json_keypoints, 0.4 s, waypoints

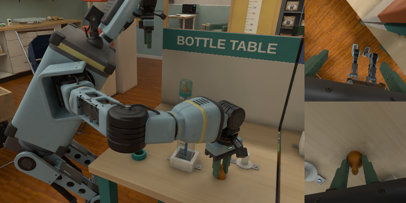R 545 -458 19, 1 0 -100, -94 -35 -1, 28. L 387 193 319, 0 0 -100, 0 -100 0, 110. Base. Camera 230 -1040 540, 14 91 -40, 99 -14 1
{"right": {"points": [543.0, -458.6, 139.1, 567.4, -449.6, 19.5, 522.0, -466.6, 18.8]}, "left": {"points": [387.1, 192.8, 438.7, 387.3, 127.7, 318.7, 387.0, 257.7, 318.6]}, "base": [0.0, 0.0, 0.000]}

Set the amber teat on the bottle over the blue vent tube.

{"right": {"points": [543.0, -458.6, 147.1, 566.2, -450.0, 27.5, 523.2, -466.2, 26.8]}}
